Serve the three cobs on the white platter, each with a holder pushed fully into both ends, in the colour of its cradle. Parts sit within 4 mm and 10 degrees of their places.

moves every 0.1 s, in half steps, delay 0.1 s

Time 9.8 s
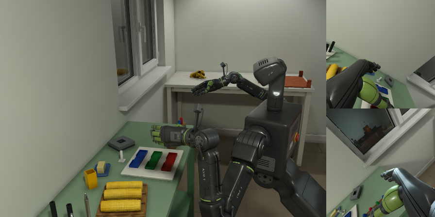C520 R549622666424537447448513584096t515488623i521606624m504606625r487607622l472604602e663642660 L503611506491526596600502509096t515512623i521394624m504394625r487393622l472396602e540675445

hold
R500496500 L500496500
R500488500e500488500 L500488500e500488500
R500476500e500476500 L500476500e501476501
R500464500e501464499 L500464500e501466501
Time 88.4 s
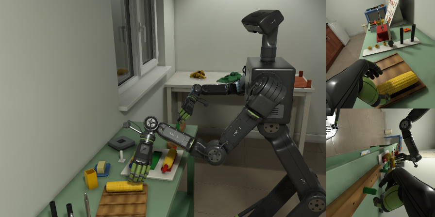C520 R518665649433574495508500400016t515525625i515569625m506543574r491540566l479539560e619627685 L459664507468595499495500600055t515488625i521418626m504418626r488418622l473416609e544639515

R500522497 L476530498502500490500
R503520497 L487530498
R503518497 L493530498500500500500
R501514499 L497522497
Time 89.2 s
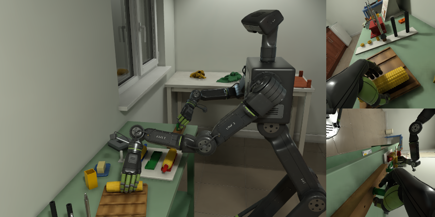C520 R517673649433574495508500400016t515525625i515569625m506543574r491540566l479539560e619630683 L453674507474597499495500600055t515488625i521418626m504418626r488418622l473416609e540635517

hold
Rt500506500i500496500 Lt500495500i500505500m500505500r500505500l500505500
hold
Ri500496500 Lt500495500i500505500m500506500r500505500l500505500
Rt500505500i500496500 Lt500496500i500505500m500506500r500505500l499505500
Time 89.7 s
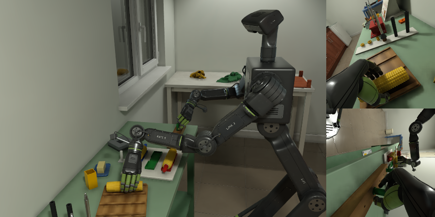C520 R517672649433574495508500400010t515529625i515566625m506543574r491540566l479539560e619630683 L453674507474597499495500600047t515484625i521422626m504423626r488422622l473421609e540635517

Rt500505500i500496500 Lt500496500i500505500m500506500r500505500l499505500
Rt500505500i500495500 Lt500496500i500506500m500501500r500505500l500505500
Rt500503500i500497500 Lt500500499i500506500r500505500l500506500
Rt501510497i501490497m500501499r499500499l500500499 Lt500493499i500503499m500503499r500501500
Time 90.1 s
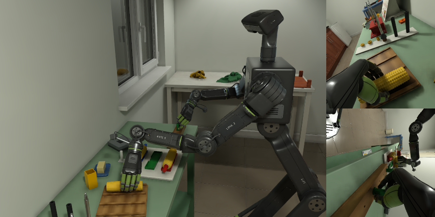C520 R517672649433574495508500400005t515533625i515563626m506543574r491540566l479539560e619630683 L453674506474597499495500600041t515482625i521427626m504426626r488427622l472426609e540635517

Rt502520492i503480492m500500497r500500497l501500497 Lt501481496i500508498m500506498r500502499
Rt503528488i505473488 Lt502470493i500512497m500509498r500503499
R501494499t503527488m500500497r500500497 L501494499t502470492i500514497m500508498l500501500
R501486499t503528488i505473488m500500497r500500497l501500497 L501486499t502470492i500515497m500509498l500502500
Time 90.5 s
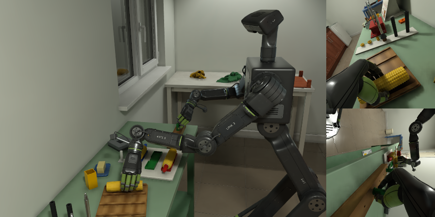C520 R517672649433574495508500400002t515535624i515561625m506543572r491540563l479539557e619630683 L453674507474597499495500600038t516480624i521428625m504428625r488428622l472430609e540635517

R501476499m500500497 L501474499i500516496
R503466497t503527488m500500497r500500497 L503460500501502501500t501471492
R503452497499500499500m500500497r500500497l500500498 L508450506504510504500l501502500
R501440499494502497500 L514450515507520507500e519522480
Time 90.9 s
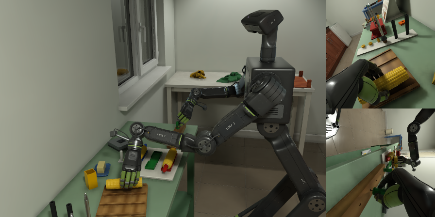C520 R517667649433574495507500400002t515535624i516561625m506544568r491540560l480539555e618627685 L453668507473596500497499600037t516480625i521428626m504428626r488428622l472431609e541636516

R498430491487506495500m500500497r500501497l500501498 L522452524508530512500e531530474
R488424478481508491500 L527454532511538515500e541536473
R475432458476510489500m500500497l500501499 L530456535515542516500e543534464
R460446436474512489500 L531464537516544518500e540530452
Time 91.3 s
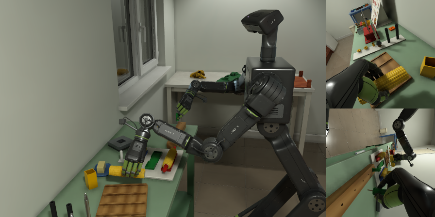C520 R515652646437577490502488401002t515535624i516561625m506544565r491541557l479540552e614625686 L458658514466593514522493597037t516480625i521428625m504428626r488428622l473431609e549643509

R451454420472512490500m500501498r499501499l500501499 L532468541516546518500t499471491e540526455
R448460414472512490500 L535476544515546516500e542524466
R448462414472512487500 L536478545515544516500e545524472
R448462414472512487500 L536480548516544518500
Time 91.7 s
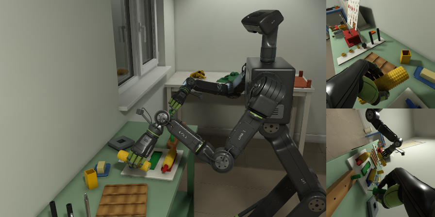C520 R504643628442579479491468406002t515536624i516561625m506545563r490542556l479541551e599630679 L465652525464586536555489583037t516480624i521428625m504428626r488428622l473431609e559649501

R450462413472512490500t504527488r500502499l500501500 L536480548515544519500
R450460413472512490500 L536480548513544518500
R448462414472512490500 L536480548515544516500
R450462416472512490500 L533480548516544518500
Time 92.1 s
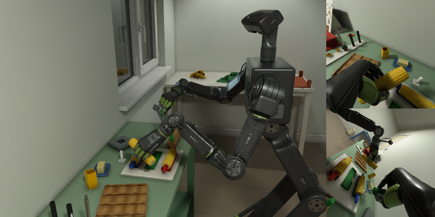C520 R492635609447578467480450416003t515536624i516561625m506545563r490543556l478542551e585634669 L473648537469577556581491558037t516480624i521428625m504428626r488428622l473431609e568652495

R450462416474512489500 L532482547516544518500
R451466417474512489500 L532484544515542516500
R461474425472512490500 L525486536512534513500
R474486437475512490500 L519488526508524509500
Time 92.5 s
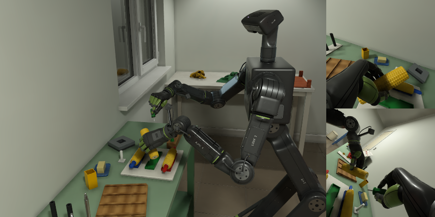C520 R481628590450575456468437430003t515536624i516561625m506545563r490543556l478542551e573636656 L480645548481567572596497527037t516480624i521428625m504428626r488428622l473431609e573653490

R488498454479510492500 L512492516504514504500
R498506474485508495500 L507494507
R503506489492504497500
R504500496497502500500
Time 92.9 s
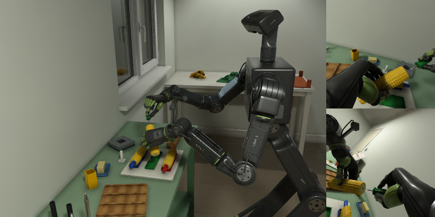C520 R478628581451571449459430442003t515536624i516561625m506545563r490543556l478542551e573639650 L482644551486565575598500519037t516480624i521428625m504428626r488428622l473431609e573652489

L501496501501500501500
hold
hold
hold
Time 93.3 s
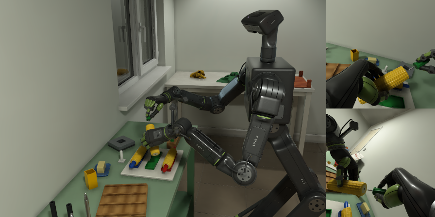C520 R478628580451570449459429442003t515536624i516561625m506545563r490543556l478542551e573639649 L482644551486564575598500519037t516480624i521428625m504428626r488428622l473431609e573653489

R503498503 L503498500
R504498504 L504498502
Lt498471492m501509497l500502500
hold
hold
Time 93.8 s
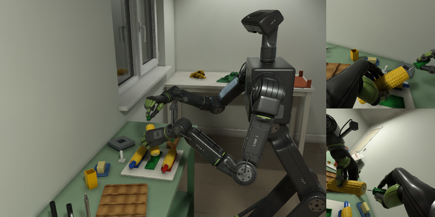C520 R478628581451570449459429442003t515536624i516561625m506545563r490543556l478542551e573639650 L482644551486564575598500519037t515481624i521428625m504428625r488428622l472431609e573653489

R503500497
R503502492499500501500 L501496501
R505504490t505527489
R505504490500502500500
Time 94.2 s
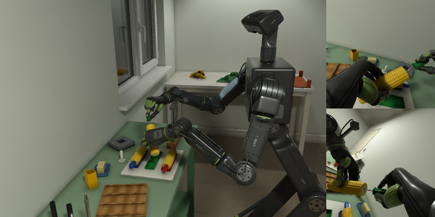C520 R478629580451570448459429443003t515535624i516561625m506545563r490543556l478542551e573640649 L482644551486564575598500519037t515481625i521428625m505428625r488428622l472431609e573653489

R506502492500502500500
R505502493
R503502494
R503502494
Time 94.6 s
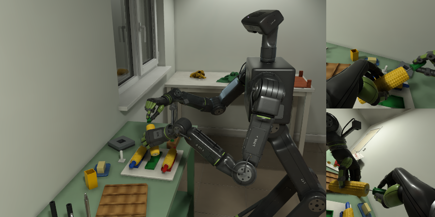C520 R479630578450570449459429443003t516535624i516561625m506545563r490543556l478542551e574641648 L482644551486564575598500519037t515481625i521428625m505428625r488428622l472431609e573653489

R504502496
hold
Lt500470491i499515496r501504499
hold
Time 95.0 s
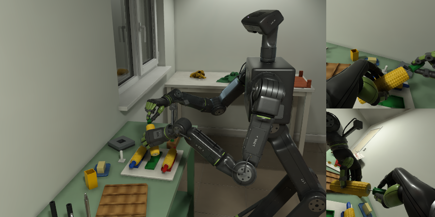C520 R479630577450570449459429443003t516535624i516561625m506545563r490543556l478542551e574641648 L482644551486564575598500519037t515481624i521428625m505428625r488428622l472431609e573653489

hold
R503496500
R503496500501500501500
R503496500503502503500
R503496500
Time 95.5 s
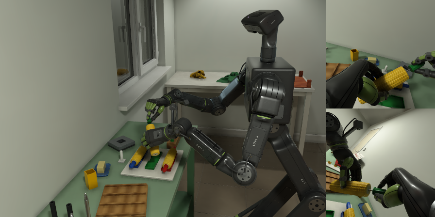C520 R479630577450570449459429442003t516535624i516561625m506545563r490543556l478542551e574641648 L482644551486564575598500519037t515481624i521428625m505428625r488428622l472431609e573653489

R503496500501502501500
R503496500503502503500
hold
R504496499503502503500
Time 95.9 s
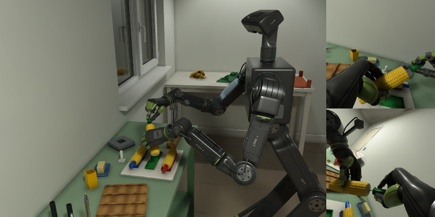C520 R479630577448570451460430442003t516535624i516561625m506545563r490543556l478542551e574641648 L482644551486564575598500519037t515481624i521428625m505428625r488428622l472431609e573653489

Lt501471491m500509497
hold
hold
R504500499
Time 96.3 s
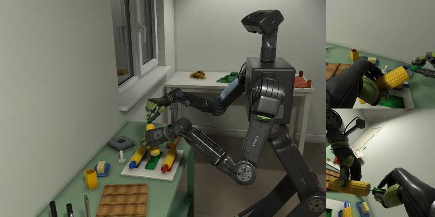C520 R479630577447570453460430441003t516535624i516561625m506545563r490543556l478542551e574641648 L482644551486564575598500519037t515481624i521428625m504428625r488428621l472431609e573653489

R506502497499502501500
R507506493496506504500
R509510492493508504500
R512514489490508504500
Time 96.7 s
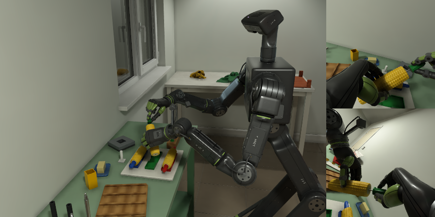C520 R480631576444568453459428444003t515535624i516561625m506545563r490543556l478542551e577644646 L482644551486564575598500519037t515481624i520428625m504428625r488429621l472431609e573653489

R512516489488508505500
R510514491489508502500
R509512492490506501500
R502504496501498499500
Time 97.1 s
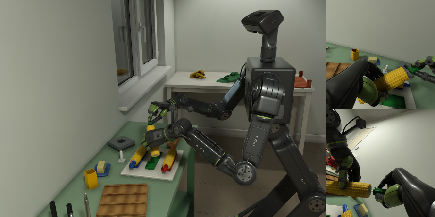C520 R481633575439562451458422453002t513536624i516561625m506545563r490543556l478542551e582648642 L482644551486565575598500519037t514481624i520429625m504428625r488428621l472430609e573653489

R497494500512490495500
R494488503517486492500t508527488
R494488503519486494500 Lt503470492i500514497r500503499l502503499
R497490503513490496500
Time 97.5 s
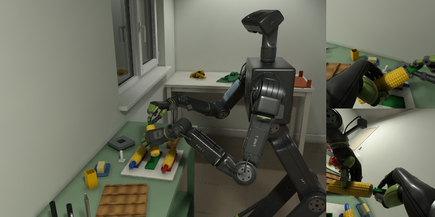C520 R480632575445569452459428444003t515535624i516561625m506545563r490543556l478542551e575643646 L482644551486564575598500519037t514481624i520429625m504428625r488428621l472431609e573653489

hold
hold
Ll500501500
hold
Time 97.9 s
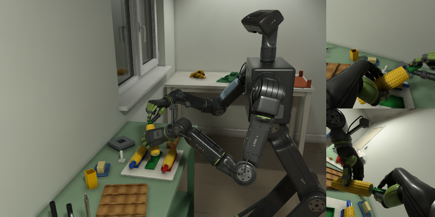C520 R480631575447571454460431440003t517535624i516561625m506545563r490543556l478542551e574642647 L482644551486564575598500518037t515481624i520428625m504428625r488429621l473431609e573653489

hold
R501498499
Rt503527488
hold
R501496499
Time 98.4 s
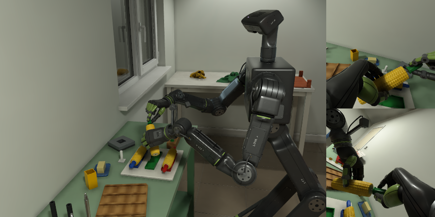C520 R479631575447571454460431440003t516535624i516561625m506545563r490543556l478542551e574642647 L482644551486564575598500519037t515481624i520428625m504428625r488428621l473431609e573653489

hold
R503498500
Rt502514495i501486495
R504496502t501500500i500499500
R505490506t500498500i500502500
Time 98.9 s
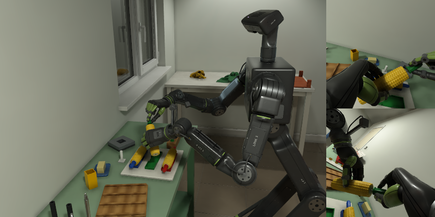C520 R479631575447571454460431440003t516535624i516561625m506545563r490543556l478542551e574642647 L482644551486564575598500519037t515481624i520428625m504428625r488428621l473431609e573653489

R505484514t501496500i501504500
R507476526t500491500i500508500m500500502r500499502l500499501 L503498500496502501500
R514468539503498500500t499491500i499507500m500499507r500496504l500500503 L503496503493504507500
R522476550511494503500t499494500i499503500m500498508r500499505l500499503 L504492507487508515500
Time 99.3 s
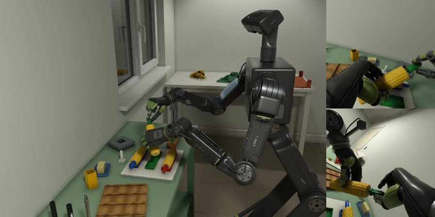C520 R481628579447571454460431440013t516528625i516568625m506545564r490543557l478541552e574640651 L482644551486565574598501517037t516481624i520428625m504428625r488429621l473431609e573652488

R533496559521490508500m500499507r500499503l501498506 L505490512478514523500
R544518563531486513500m500500505r500501505 L505488517472518529500t501471492r500502500l499502500
R551538564539482516500m500500502l500500503 L506488519467520533500
R555550563545478516500m500500502l500500502 L506488519467520535500
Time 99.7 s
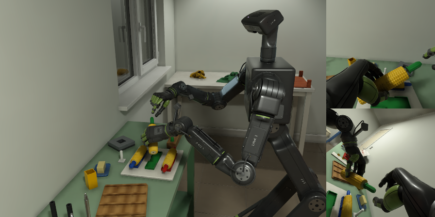C520 R488629592445575463470441425017t515524624i515569625m506543572r490541562l479539558e581635665 L483643554481575564598521505037t516481624i520428625m504428625r488428621l472431609e571651485

R555554560545478516500m500501501r500500502 L506488516467520535500
R556558555545478516500 L506490516467520533500
R559564546545478516500r500499501 L506490516467522533500
R558566536542480516500m500500501r500499501 L506490516467522535500
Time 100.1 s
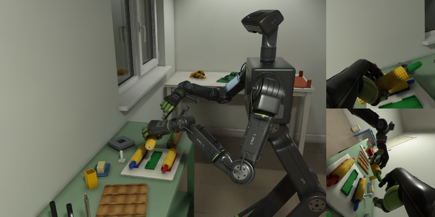C520 R500642606440578480491469406017t515524624i515569625m506544574r490541565l478539559e592631676 L483641557469583547588544481037t516481624i520428625m504428625r488428622l472431609e568648482

R557566529540480514500 L508490517467520535500
R549556520535484511500 L508490517467520533500
R535538514524490508500 L506490516467522533500
R520522507513494505500 L506494516469522534500
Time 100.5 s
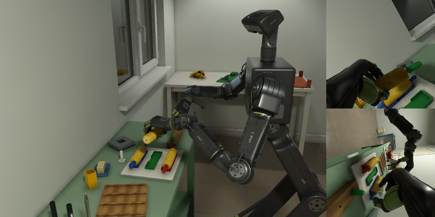C520 R511655613434575493505496400017t515524624i515569625m506543574r490540566l478539559e601629681 L484640561453583531569556455037t516481624i520428625m504428625r488428622l472431609e565644478

L508496514469520534500
R503500500 L508496514466520534500
R501496499501500499500 L508498514466522534500t499471492r500503499l500502500
L508500517469522534500
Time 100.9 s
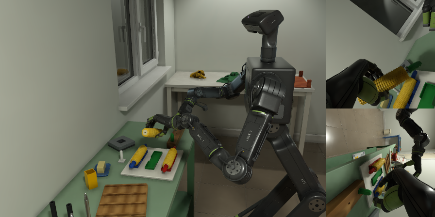C520 R512657614434575495507500400017t515524624i515569625m506543574r490540566l478539559e601629681 L484639564436575519545556431037t516481624i520428625m504428625r488429622l472431609e562641475

R501498499 L508502517469520534500
L508500514466520534500
L508502514466522534500
L508502514467522533500
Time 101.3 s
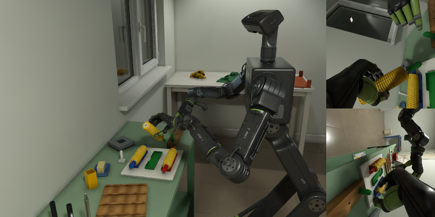C520 R512657614434575495507500400017t515524624i515569625m506543574r490540566l478539559e601629681 L485639567421560513519544413037t516481624i520428625m504429625r488429621l472432609e558637473

L506502516467522533500
L505502514469520534500
L507504513469520534500
L507504513467520533500
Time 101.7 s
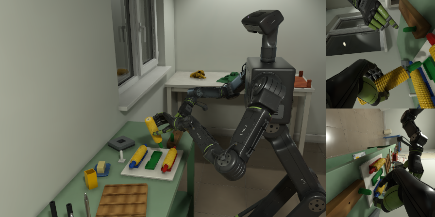C520 R512657614434575495507500400017t515524624i515569625m506543574r490540566l478539559e601629681 L485640571410541513496523403037t516481624i520428625m504428625r488429621l472432609e554633471

L505502512469520531500
L505500509476516524500
L505500506485510516500
L503500503491506508500
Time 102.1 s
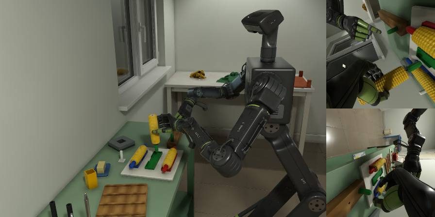C520 R512657614434575495507500400017t515524624i515569625m506543574r490540566l478539559e601629681 L486641573405525518481500402037t516481624i520428625m504428625r488429621l472432609e551629470

hold
L501496499
L503498497500500500500
L501496499
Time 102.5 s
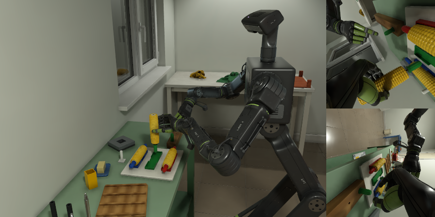C520 R512657614434575495507500400017t515524624i515569625m506543574r490540566l478539559e601629681 L486641574405524519479496402037t516481624i520428625m504428625r488429621l472432609e550628470

Lt498471492r500502500
hold
hold
hold
R494510500e499512490 L504502499
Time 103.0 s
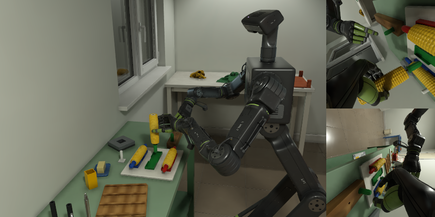C520 R512657614434575495507500400017t515524624i515569625m506543574r490540566l478539559e601629681 L486641574405524519479496402037t516481624i520428625m504428625r488429622l472432609e550628470

R485526498 L504508499500500503500
R480540496 L504514499
R479546498 L506518500
R487544498 L506522500
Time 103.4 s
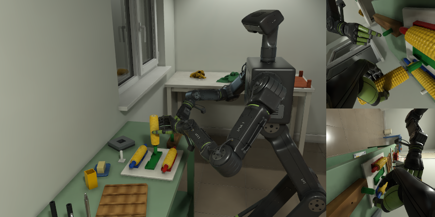C520 R509664613434575495507500400017t515524624i515569625m506543574r490540566l478539559e599633677 L486643574404523519479496402037t516481624i520428625m504428625r488429622l472432609e552630471

R497536500 L506520500500500503500
R503526500 L506514500
R503516500 L504508499
R501508499
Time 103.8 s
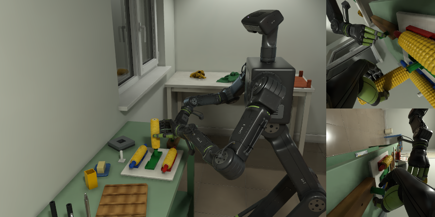C520 R507672613434575495507500400017t515524624i515569625m506543574r490540566l478539559e600635676 L487648574404522519479496402037t516481624i520428625m504428625r488429622l472432609e555633471

hold
Lt497471492r500503499l501502500
hold
hold
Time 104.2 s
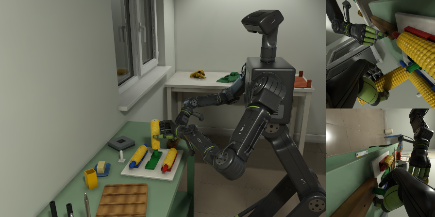C520 R507673613434575495507500400017t515524624i515569625m506543574r490540566l478539559e600635675 L486648574404522519479496402037t515481624i520428625m504428625r488429622l473431609e555633471

hold
Rt500503500i500498500
Rt500505500i500495500
Rt500505500
Rt500505500i500495500
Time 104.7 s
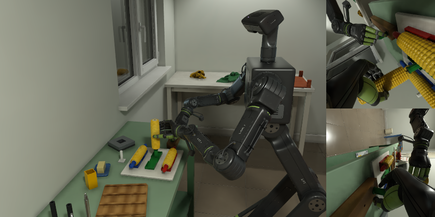C520 R507673613434575495507500400012t515528624i515566625m506543574r490540566l478539559e600635675 L487648574404522519479496402037t515481624i520428625m504428625r488429621l473431609e555633471

Rt500504500i500495500
Rt499504500i500495500
Rt499504500i500494500
Rt500502499i500497499 Ll499502499
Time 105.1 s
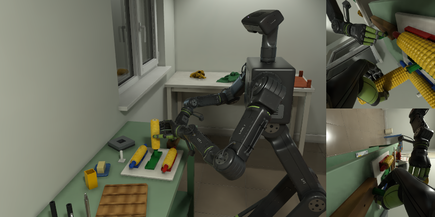C520 R507673613434575495507500400006t515532625i515562626m506543574r490540566l478539559e600635675 L487648574404522519479496402037t515481624i520428625m504428625r488429621l473431609e555633471

Rt502515495i503484494m500500498r500500499l501500499
Rt503528488i505472487m500500497r500500497l501500497
Rt504535483i507466482
R503494500m500500497r500500497 L503498500
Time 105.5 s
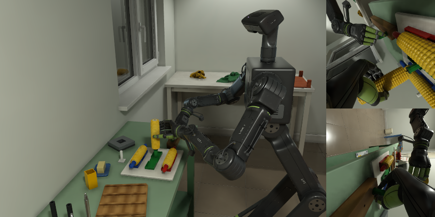C520 R507673613434575495507500400003t515534624i517560625m506544572r490540564l479539557e600635675 L486648574404522519479496402037t515481624i520428625m504428625r488429621l472431609e555633471

R503488500i506466482m500500497r500500497l500500498
R501476499t504529487i505470485m500500497l500500498
R501466499t503521492i504477490m500500497r500500497l500501498
R500456497t503514495i503483494m500500497r500500497l500501498
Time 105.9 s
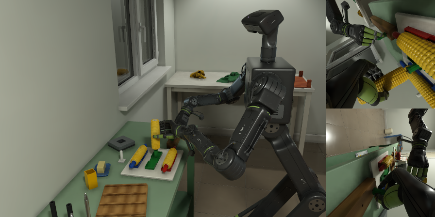C520 R507669613434575495507500400003t515534624i516560625m507544569r490540561l479540555e599634676 L487648574404522519479496402037t515481624i520428625m504428625r488429621l472431609e555633471

R499446496500498500500m500500497l500501498
R496434490500496500500m500500497r500501497l500501498
R492420483499494501500i501483494m500500497l500501498
R488410475500492500500
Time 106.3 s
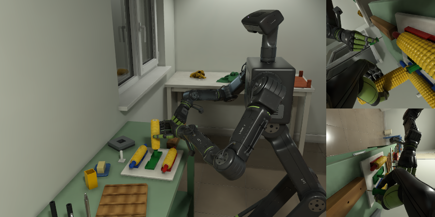C520 R506657612434575494509500400004t515534624i517561625m507544565r490541557l478541552e594630678 L487648574404522519479496402037t515481624i520428625m504428625r488429621l472431609e555633471

R487406474501492501500m500501498r499501499
R486404472500492500500
R486404470500490500500
R482412462500490500500r500502499
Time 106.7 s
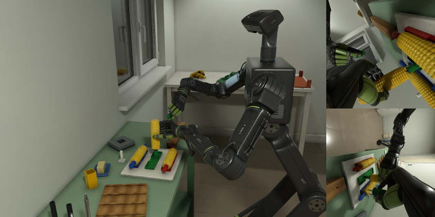C520 R503636606434575490515500401004t516534624i515561626m507545563r490541556l478542551e581624676 L487648574404522519479496402037t515481624i520428625m504428625r488429621l472431609e555633471

R475422452500492500500
R469432442499492501500 Lt499471492
R463440433499492501500
R465456432501492501500
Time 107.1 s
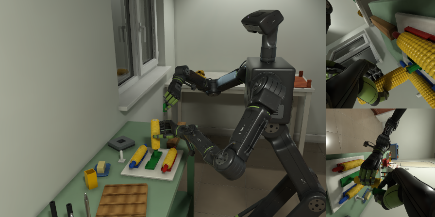C520 R496620594435574485522500402004t516534624i515561626m507545563r490543556l478542551e565618667 L487648574404522519479496402037t515481624i520428625m504428625r488429621l472431609e555633471

R467472435501490501500
R471490445499492501500
R475504452499492501500
R482510465
